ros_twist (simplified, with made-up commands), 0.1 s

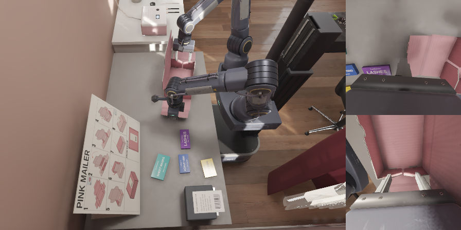R 385 -149 79, 1 0 -100, 98 -19 1, 66. L 452 218 48, 1 1 -100, -18 -98 -2, 0. Base. Camera 484 699 878, -3 -51 -86, -100 4 1

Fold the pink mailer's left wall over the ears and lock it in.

right_twist: {linear: {x: 0.000, y: 0.000, z: 0.000}, angular: {x: 0.00, y: 0.00, z: 0.00}}
right_gripper: {position: 0.064}
left_twist: {linear: {x: -0.012, y: -0.048, z: 0.053}, angular: {x: 0.00, y: 0.00, z: 0.00}}
left_gripper: {position: 0.000}
cmd_vel: {linear: {x: 0.000, y: 0.000}, angular: {z: 0.00}}
